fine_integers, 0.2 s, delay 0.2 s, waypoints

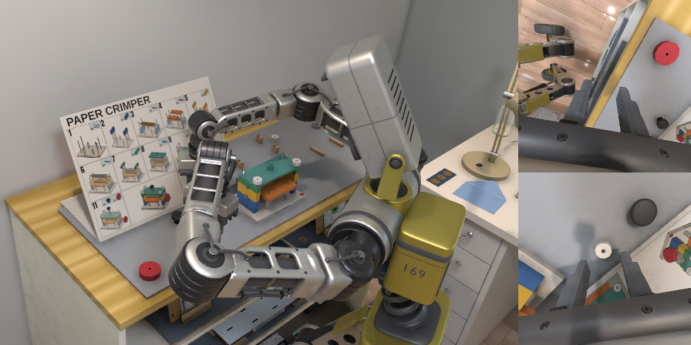R 521 -56 69, 0 0 -100, 80 60 0, 40. L 359 183 170, 0 0 -100, 99 -14 0, 33. Base. Camera -97 1053 1016, 31 -77 -56, -89 -44 10
52114,-5635,6891,-13967,-28096,-10,4017,35917,18346,16959,23699,20599,-16,3275,0,0,0

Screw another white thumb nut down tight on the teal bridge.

51995,-5626,5506,-14104,-28040,20,4017,35909,18388,16967,23696,20602,-22,3275,-9,1,2
